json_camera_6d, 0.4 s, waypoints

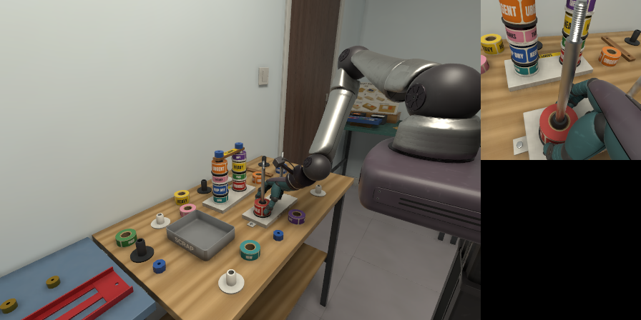R 76 154 833, -48 86 19, -26 -34 90, 54, tips 15 12 125, 23 80 125, 6 81 125, -10 42 56, -22 42 51. Base. Camera 1283, 0 -94 -35
{"arm": {"position": [0.076, 0.154, 0.833], "rotation": [-0.837, -0.383, -0.391, -0.264, -0.343, 0.901], "gripper": 0.054, "thumb": [0.015, 0.012, 0.125], "index": [0.023, 0.080, 0.125], "middle": [0.006, 0.081, 0.125], "ring": [-0.010, 0.042, 0.056], "little": [-0.022, 0.042, 0.051]}, "base": [0.000, 0.000, 0.000]}

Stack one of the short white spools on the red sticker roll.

{"arm": {"position": [0.077, 0.153, 0.834], "rotation": [-0.837, -0.383, -0.391, -0.264, -0.344, 0.901], "gripper": 0.069, "thumb": [0.015, 0.004, 0.125], "index": [0.023, 0.089, 0.125], "middle": [0.006, 0.090, 0.125], "ring": [-0.010, 0.040, 0.064], "little": [-0.021, 0.039, 0.058]}, "base": [0.000, 0.000, 0.000]}
